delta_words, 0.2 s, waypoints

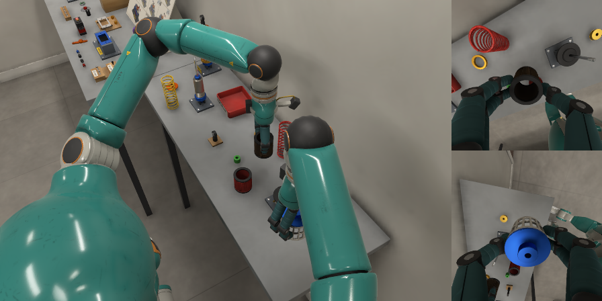R 99 641 377, 0 100 0, -75 0 -66, 50, tips 0 -34 145, 12 33 146, -12 34 147. L 52 677 632, 1 100 0, 1 0 -100, 41, tips 0 30 145, 12 -29 147, -12 -28 147. Base. Camera 826, -5 75 66, 100 7 0

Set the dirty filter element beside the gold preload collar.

R right 1 near 1 close 14t500516497i500487497m500487498 L left 50 down 70 away 110 ccw 17 close 14t500486496i500512497m500510498 B500500500
